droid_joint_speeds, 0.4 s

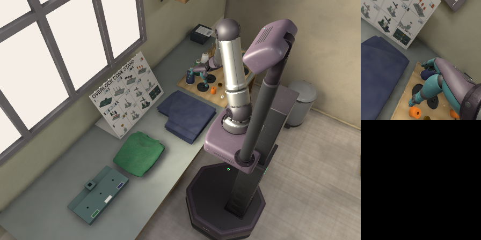R joints 30 30 -19 122 -89 -34 54, 407 -229 135, 0 0 -100, 100 0 0, 96, tips 15 -12 123, 21 106 124, 4 106 125, -13 107 122, -28 104 102. Torso joints 724. Base. Camera -177 860 1363, 33 -51 -79, -83 -55 1

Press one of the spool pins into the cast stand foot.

[-0.01, -0.02, -0.01, 0.00, -0.04, 0.00, 0.05, 0.00, 0.000, 0.000, 0.000, 0.000, 0.000, 0.000, 0.000, 0.000, 0.000, 0.000, 0.000, 0.000, 0.000, 0.000, 0.000, -0.018, 0.000, 0.000, 0.000]
